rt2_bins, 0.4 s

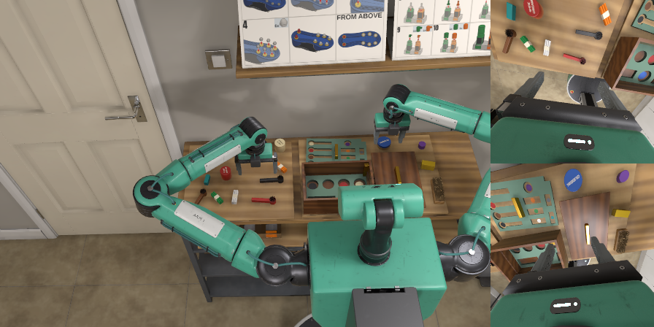R 607 -154 201, 0 0 -100, -1 -100 0, 74. L 488 308 218, 0 0 -100, 0 -100 0, 110. Base. Camera -534 214 1637, 59 8 -80, 1 -100 -9

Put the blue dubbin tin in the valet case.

0 177 117 77 128 128 128 83 128 128 128 128 128 128 0 128 128 128
